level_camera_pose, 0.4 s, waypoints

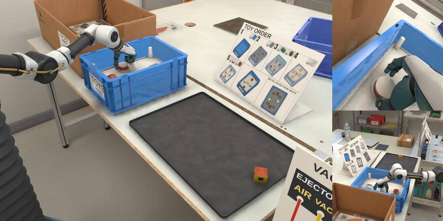R -204 644 1282, -15 98 15, 70 -1 71, 60, tips 15 9 125, 24 84 126, 7 85 125, -10 41 62, -21 40 57. Base. Camera 746, 0 58 82, 100 1 0
R449661571485598515570499571060t500500500i500500500m500500500r500500500l500500500 B500500500

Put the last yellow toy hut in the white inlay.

R468639551485598511581506558059i500501500r500500504l500500502
